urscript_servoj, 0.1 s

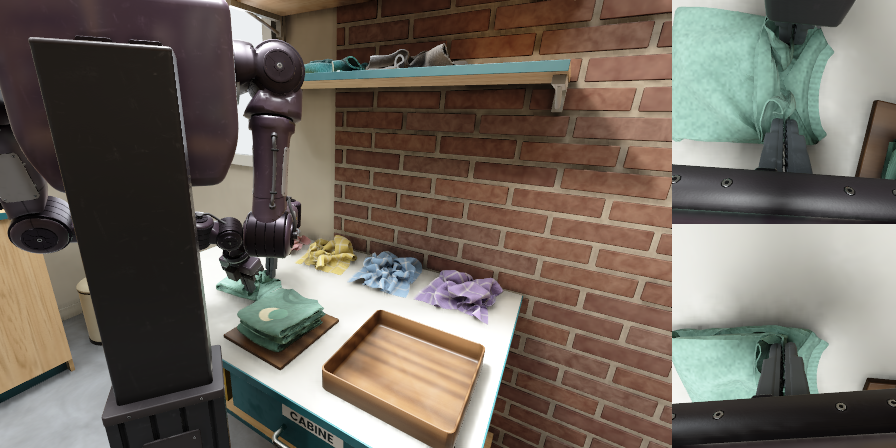R joints -13 -7 20 99 -41 -85 -113, 359 -247 36, 0 10 -100, -73 -68 -7, 2. L joints 20 3 -84 82 -9 -65 47, 293 -175 36, 30 -23 -93, -73 -68 -7, 2. Torso joints 888. Base. Camera -618 -91 530, 89 -34 -32, -35 -94 1
servoj([-0.2253, -0.1271, 0.3448, 1.7350, -0.7129, -1.4899, -1.9761]) # right
rq_move(250) # right
servoj([0.3540, 0.0527, -1.4739, 1.4227, -0.1564, -1.1396, 0.8265]) # left
rq_move(250) # left
set_torso([0.888])
set_base([0.000, 0.000, 0.0000])

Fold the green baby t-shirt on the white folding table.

servoj([-0.2312, -0.1313, 0.3583, 1.7392, -0.7205, -1.4882, -1.9829]) # right
rq_move(218) # right
servoj([0.3600, 0.0484, -1.4976, 1.4201, -0.1362, -1.1405, 0.8307]) # left
rq_move(218) # left
set_base([0.000, 0.000, 0.0002])
